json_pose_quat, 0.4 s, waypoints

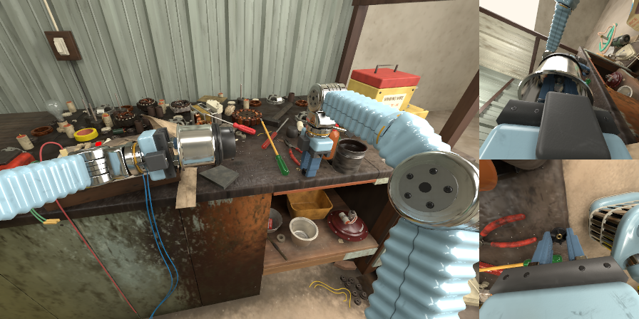R 525 -318 25, 0 2 -100, -100 0 0, 29. L 442 -16 192, 2 -100 9, -19 -10 -98, 20. Camera 60 -16 416, 81 -15 -57, -18 -98 0
{"right": {"position": [0.525, -0.318, 0.025], "rotation": [0.008, -0.708, 0.706, 0.008], "gripper": 0.029}, "left": {"position": [0.442, -0.016, 0.192], "rotation": [0.064, 0.072, -0.670, 0.736], "gripper": 0.020}}

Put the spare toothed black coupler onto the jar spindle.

{"right": {"position": [0.519, -0.296, 0.065], "rotation": [0.092, -0.751, 0.650, 0.076], "gripper": 0.020}, "left": {"position": [0.441, -0.016, 0.192], "rotation": [0.063, 0.072, -0.669, 0.737], "gripper": 0.011}}
